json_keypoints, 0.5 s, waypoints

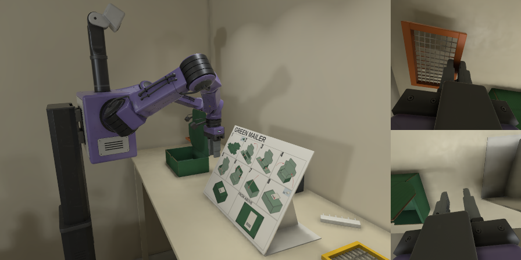R 463 -167 131, 1 1 -100, 0 -100 -1, 30. L 651 323 76, -1 0 -100, -10 -99 1, 12. Base. Camera -112 -1144 476, 44 88 -21, 89 -45 -4
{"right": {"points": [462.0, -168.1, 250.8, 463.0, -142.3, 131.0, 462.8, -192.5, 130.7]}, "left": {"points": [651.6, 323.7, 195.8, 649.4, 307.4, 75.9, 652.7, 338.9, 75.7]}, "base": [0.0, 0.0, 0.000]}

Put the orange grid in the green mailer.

{"right": {"points": [461.8, -168.2, 250.8, 463.0, -142.4, 130.9, 462.8, -192.6, 130.7]}, "left": {"points": [639.4, 322.2, 238.1, 638.0, 312.5, 118.1, 640.8, 332.4, 118.1]}, "base": [-0.1, 0.0, 0.000]}
